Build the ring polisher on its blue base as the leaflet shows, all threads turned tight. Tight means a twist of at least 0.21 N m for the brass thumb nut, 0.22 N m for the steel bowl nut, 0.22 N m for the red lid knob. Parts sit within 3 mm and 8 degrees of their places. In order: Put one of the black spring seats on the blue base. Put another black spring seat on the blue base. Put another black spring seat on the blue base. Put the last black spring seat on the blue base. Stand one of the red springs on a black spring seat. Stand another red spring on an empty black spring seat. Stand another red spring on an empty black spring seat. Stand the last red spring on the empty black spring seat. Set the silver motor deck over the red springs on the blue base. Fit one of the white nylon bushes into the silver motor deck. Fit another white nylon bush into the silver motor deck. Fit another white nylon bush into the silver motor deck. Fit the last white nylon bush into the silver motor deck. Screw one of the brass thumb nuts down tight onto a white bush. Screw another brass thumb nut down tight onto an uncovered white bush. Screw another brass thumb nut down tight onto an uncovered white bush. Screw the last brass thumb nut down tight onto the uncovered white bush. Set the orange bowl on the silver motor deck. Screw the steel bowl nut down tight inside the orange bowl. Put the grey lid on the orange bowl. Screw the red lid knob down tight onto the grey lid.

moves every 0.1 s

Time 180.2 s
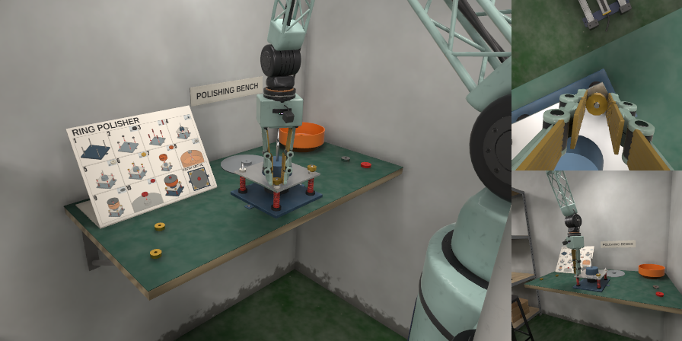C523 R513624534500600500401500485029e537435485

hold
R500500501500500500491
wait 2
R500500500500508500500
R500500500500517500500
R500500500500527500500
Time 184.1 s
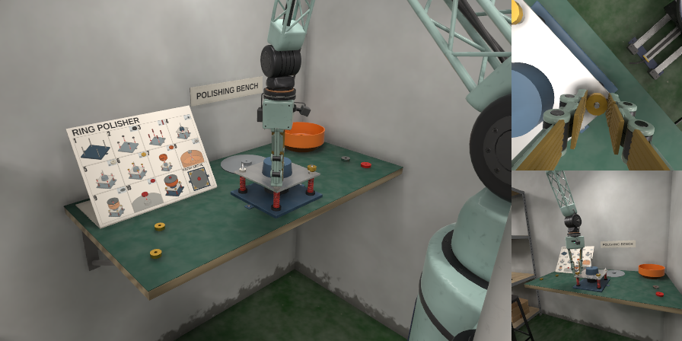C523 R514625534500600500478500403029e537435485

R500500500500540500500
R500500500500538500510
R500500500500532500500
R500500500500523500500
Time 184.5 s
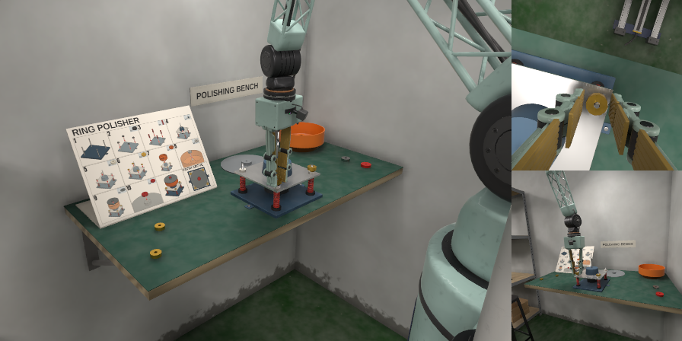C523 R514625534500600500431500428039e537435485

R500500500500505500500
R500500500500487500500
R500500500500473500500
R500500500500464500500
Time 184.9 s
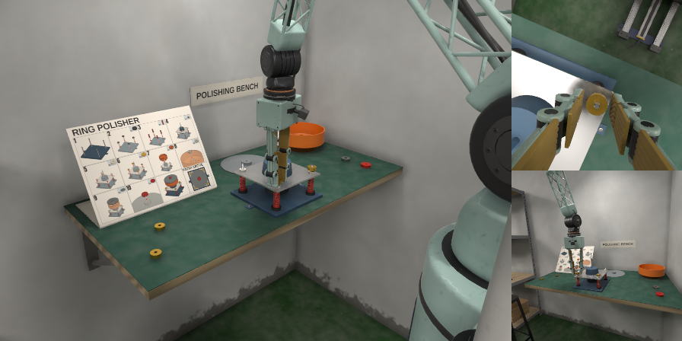C523 R514625534500600500451500413039e537435485

R500500500500460500500
R500500500499460500500
R500500500499461500500
R500500501500460500500
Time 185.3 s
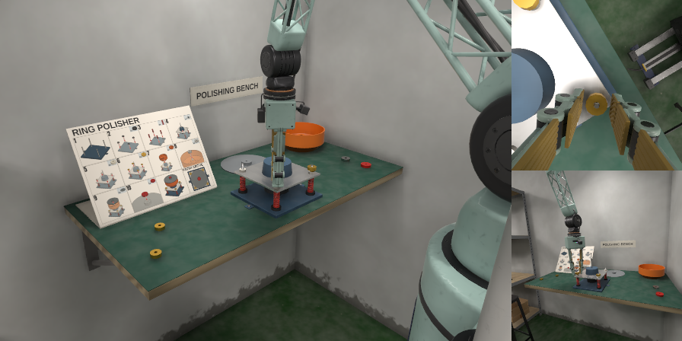C523 R514625534500600500510500401039e537435485

R500500500500460500500
R499500500500460500500
R499500500500460500500
R500500500500461500500
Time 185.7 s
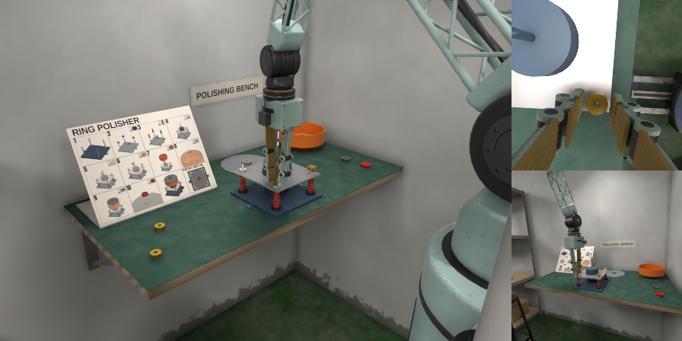C523 R513625534500600500566500425039e536435485

R501500500500461500500
R500500500500460500500
R500500500500460500500
R500500500500461500500
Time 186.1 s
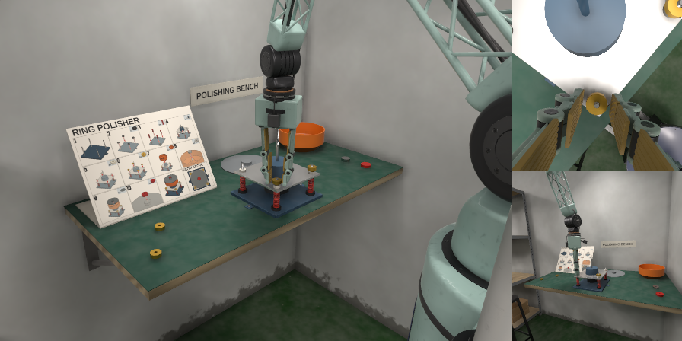C523 R513625534500600500597500477039e536435485

R500500500500460500500
R500500500500460500500
R500500500500461500500
R500500500500460500500
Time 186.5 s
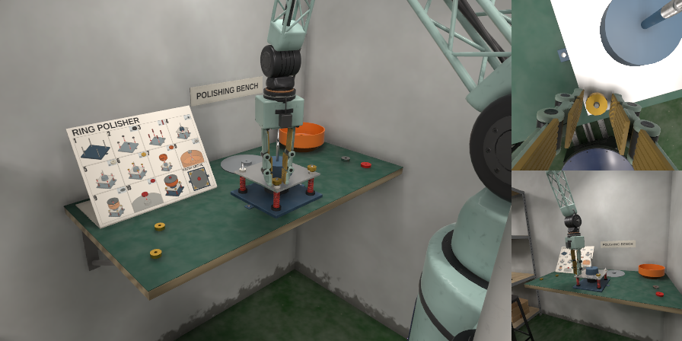C523 R513625534500600500593500537039e537435485

R500500500500460500500
R500500500500460500500
R500500500500461500500
R500500500500461500500
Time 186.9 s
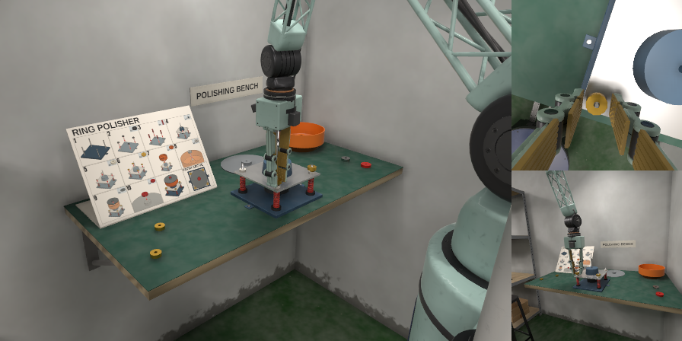C523 R513625534500600500555500584039e537435485

R500500500500460500500
R500500500500460500500
R500500500500460500500
R500500500500460500500
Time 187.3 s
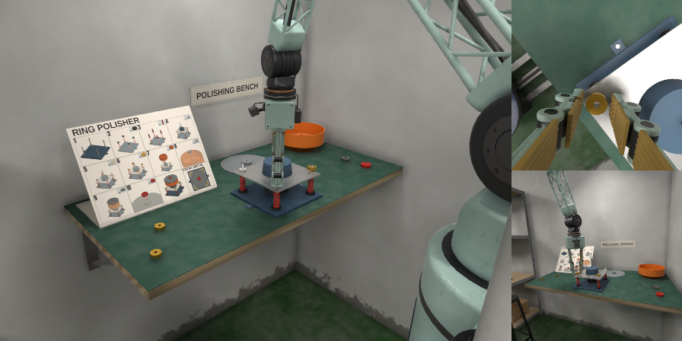C523 R513625534500600500496500600039e537435485

R500500500500461500500
R500500500500461500500
R500500500500460500500
R500500500500460500500
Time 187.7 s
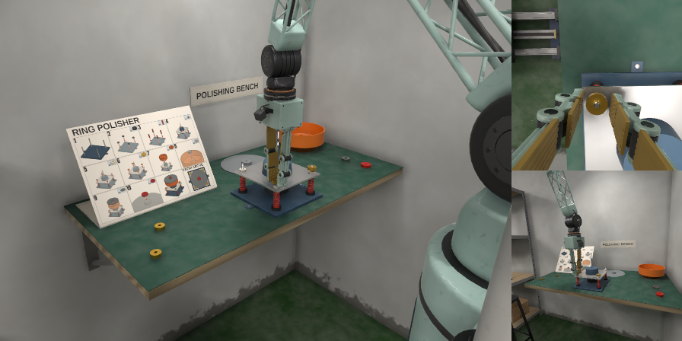C523 R513625534500600500439500579039e537435485

R500500500500460500500
R500500500500460500500
R500500500500460500500
R500500500500461500500
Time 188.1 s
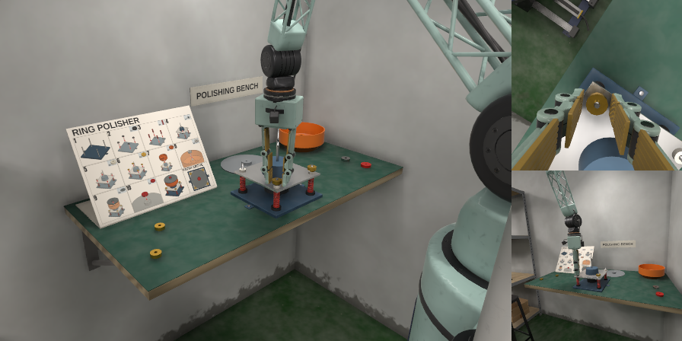C523 R513625534500600500405500530039e537435485

R500500500500462500500
R500500500500467500500
R500500500500476500500
R500500500500487500500
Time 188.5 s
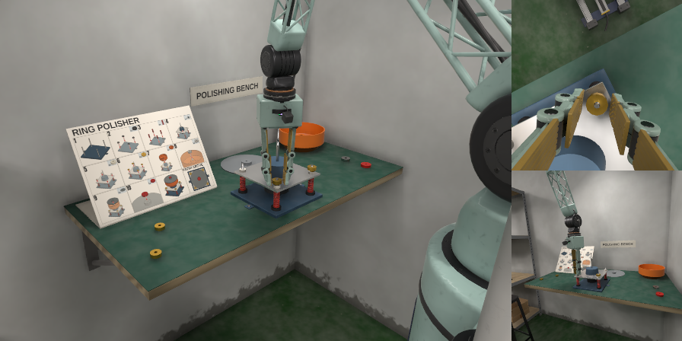C523 R513625534500600500401500486039e537435485

hold
hold
R500500500500501500482
hold
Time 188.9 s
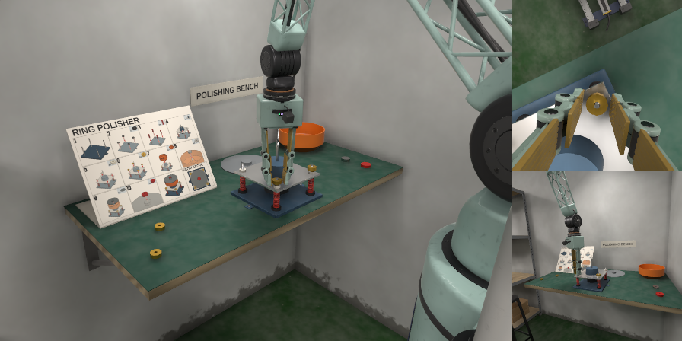C523 R513625534500600500401500485038e537435485

hold
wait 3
R500500500500500500492
hold
hold
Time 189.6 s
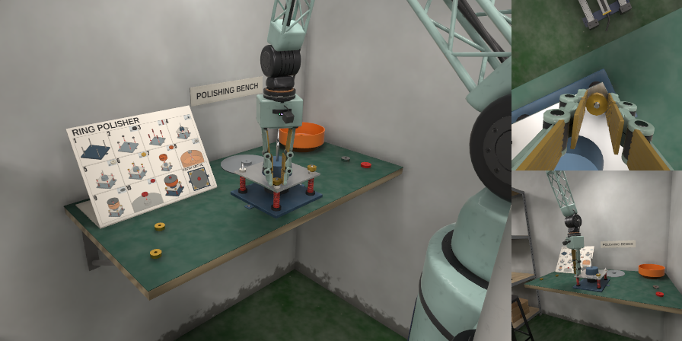C523 R513625534500600500401500485029e537435485

R500500500500508500500
R500500500500517500500
R500500500500527500500
R500500500500535500500
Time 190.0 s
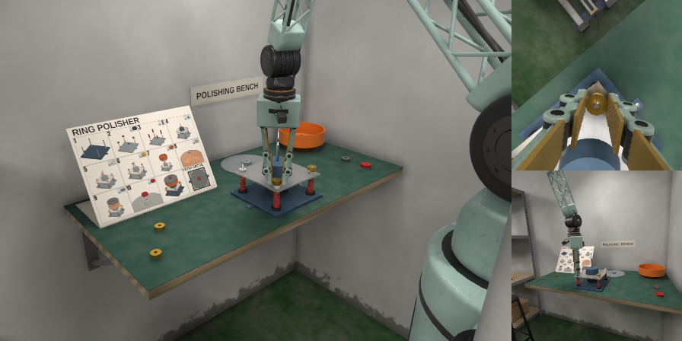C523 R513625534500600500401500517029e537435485

R500500500500539500500
R500500500500540500500
R500500500500539500500
R500500500500539500500
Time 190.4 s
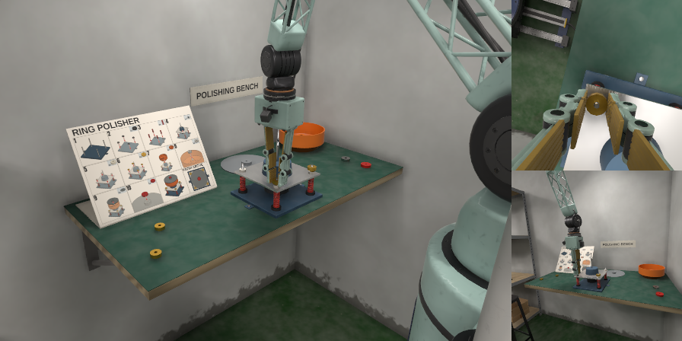C523 R513625534500600500429500570029e537435485

R500500500500539500500
R500500500500539500500
R500500500500539500500
R500500500500539500500
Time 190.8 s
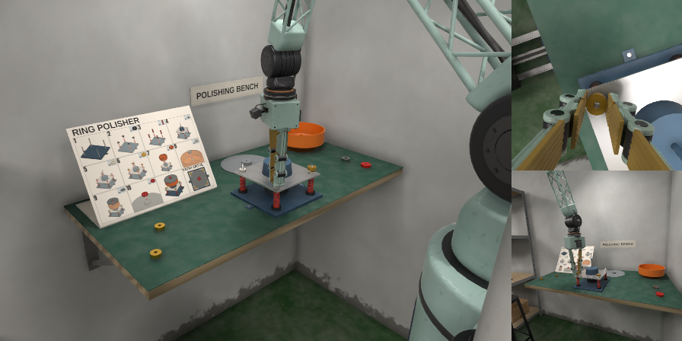C523 R513625534500600500482500598029e537435485

R500500500500540500500
R500500500500540500500
R500500500500539500500
R500500500500539500500
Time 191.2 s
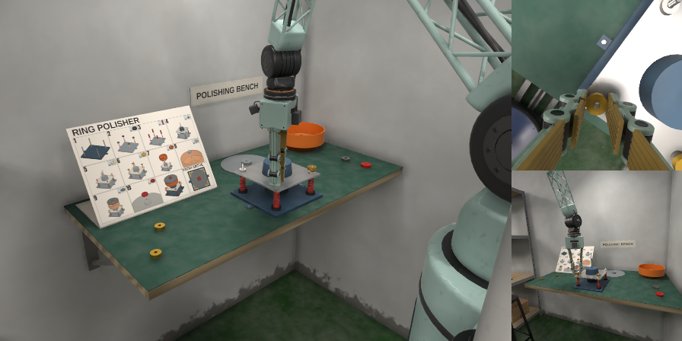C523 R513625534500600500541500591029e537435485

R500500500500539500500
R500500500500539500500
R500500500500539500500
R500500500500539500500
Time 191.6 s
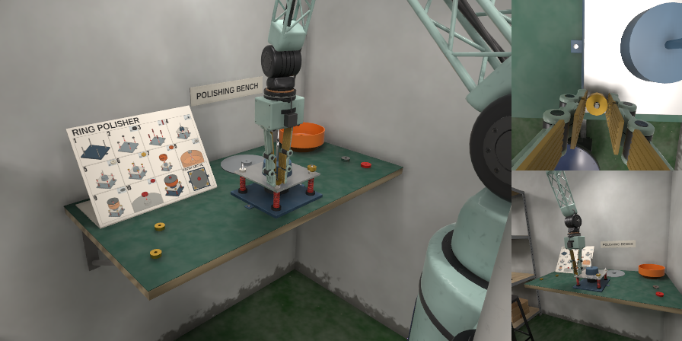C523 R513625534500600500586500551029e537435485

R500500500500540500500
R500500500500540500500
R500500500500539500500
R500500500500536500500
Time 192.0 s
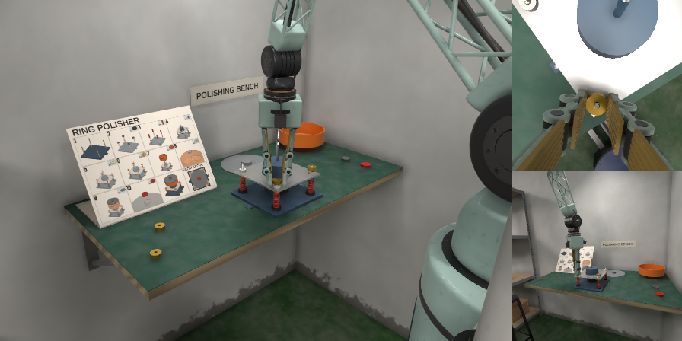C523 R513625534500600500600500493029e537435485

R500500500500529500500
R500500500500520499500
hold
R500500500500502500500
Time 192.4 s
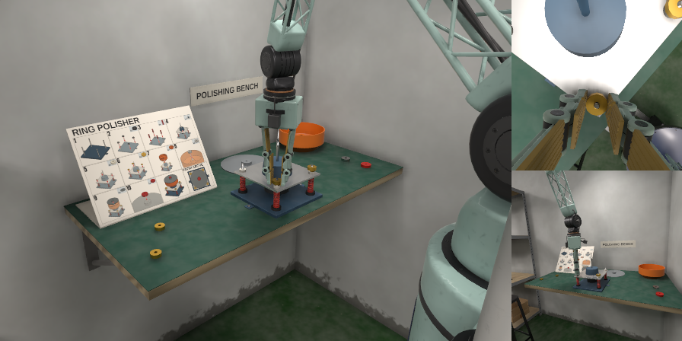C523 R513625534500600501595500469029e536435485

hold
hold
R500500500500508500500
R500500500500516500500
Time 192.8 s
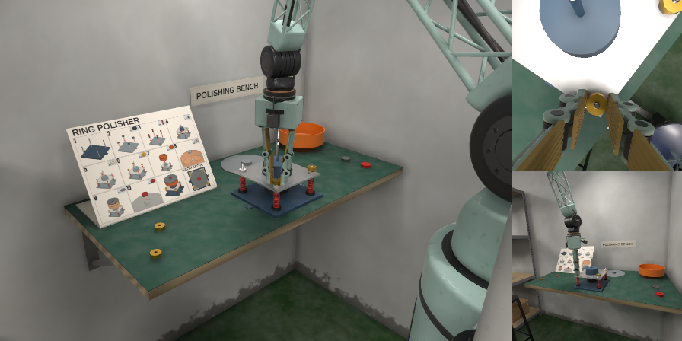C523 R513625534500600501592500461029e536435485

R500500500500524500500
R500500500500530500500
R500500500500532500500
R500500500500532500500
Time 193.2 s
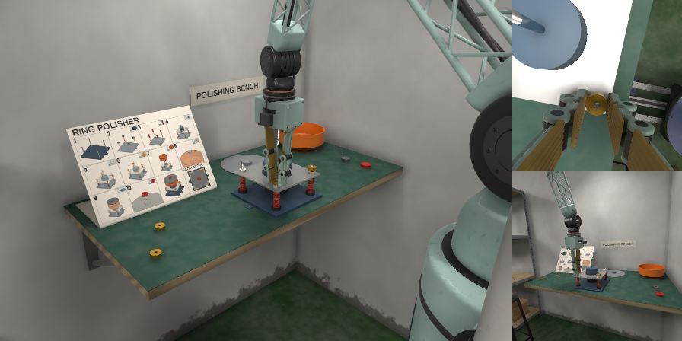C523 R513625534500600500566500425029e536435485

R500500500500533500500
R500500500500533500500
R500500500500533500500
R500499500500533500500
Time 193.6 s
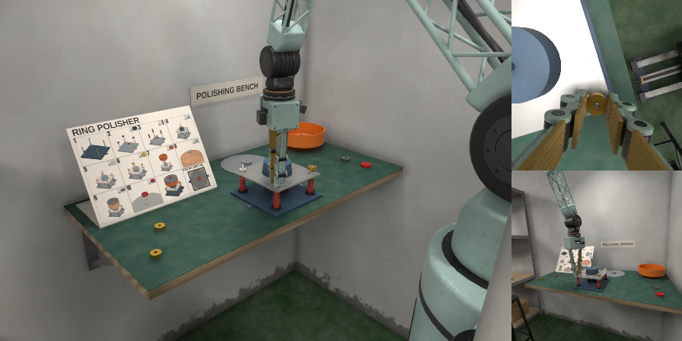C523 R513625534501600500522500402027e536436485

R500499500500533500500
R500499500500532501500
R500500500500493500500
hold
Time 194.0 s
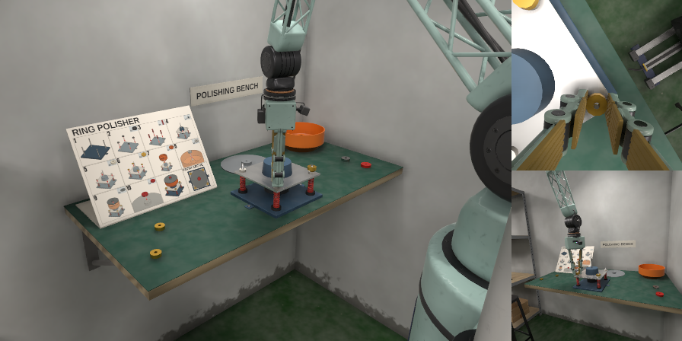C523 R514625534500600500508500400027e536436485

hold
hold
hold
R500500500500512501500
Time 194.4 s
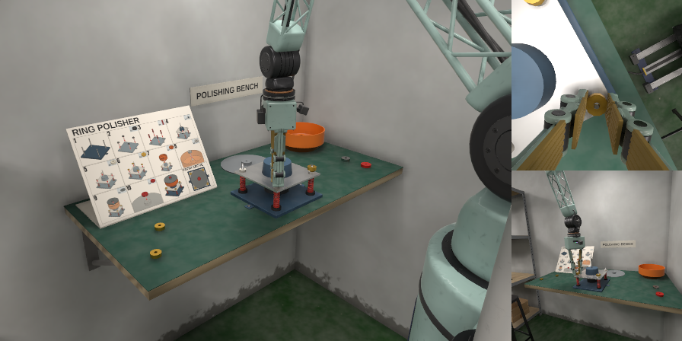C523 R514625534501600500507500400027e536436485

R500500500500524501500
R500500500500519501500
R500499500500508500500
hold
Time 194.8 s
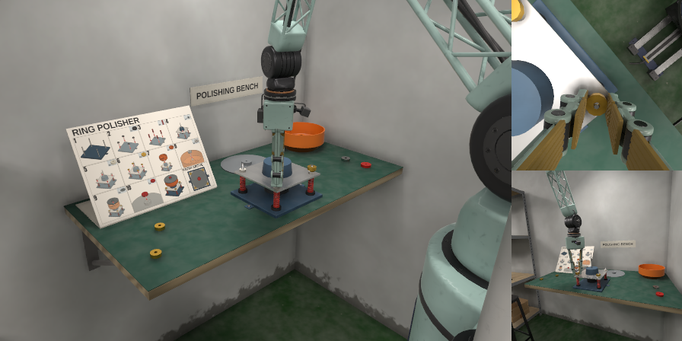C523 R514625534500600500488500401027e537436485

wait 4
R500498500
hold
hold
R500498500500502500517
hold
hold
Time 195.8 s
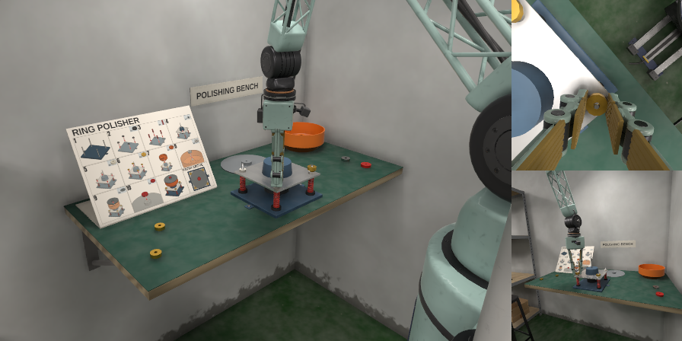C523 R514625534500600500486500401034e537436485

hold
hold
hold
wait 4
R500501500
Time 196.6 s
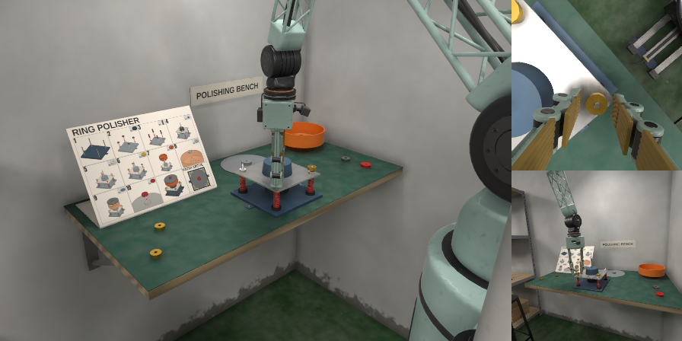C523 R514625534500600500485500401045e537435485

hold
hold
hold
R500495500
R499488500
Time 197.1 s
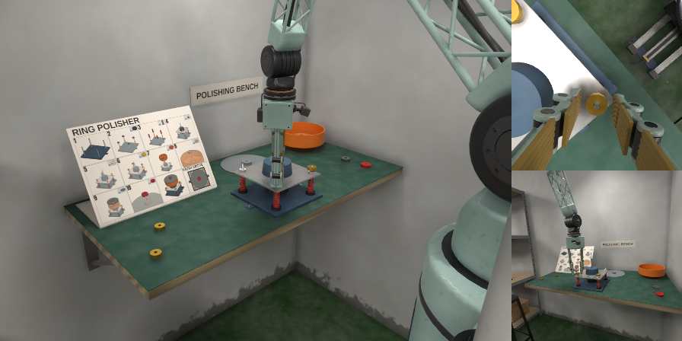C523 R514624534500600500485500401044e537435485

R498480499500498500500
R495477496500496500500
R486483489499491500500
R477493482499485500500
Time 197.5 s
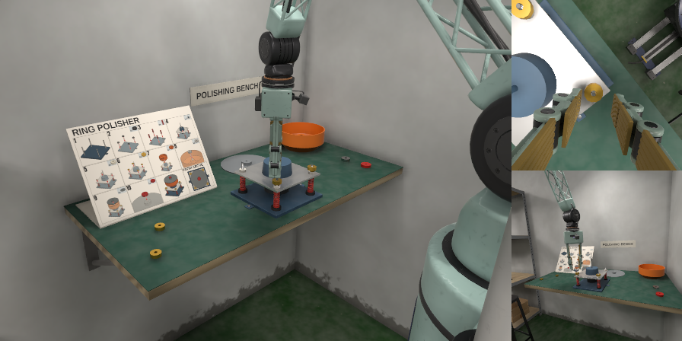C523 R510616532499600500493500400045e537429479

R472502479500483500500
R470504477500483500500
R469506477499482500500
R470508477499482500500
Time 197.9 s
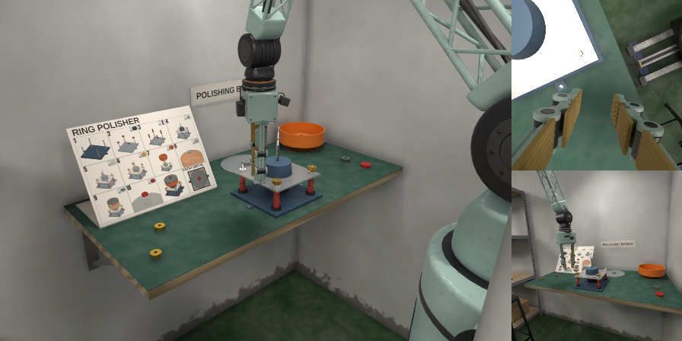C523 R497617522500600500520500402045e527429473

R471509478500482501500
R471508477500482501500
R470509478499482501500
R470510479499482501500
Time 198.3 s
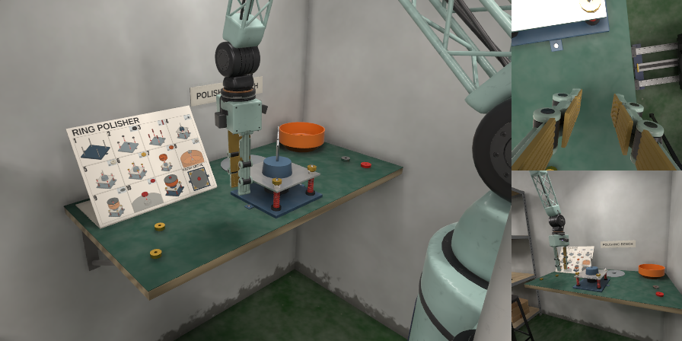C523 R484621512501600500546500411045e517431469

R471510478499483501500
R471510477499483501500
R471511478499482501500
R471511479500482501500
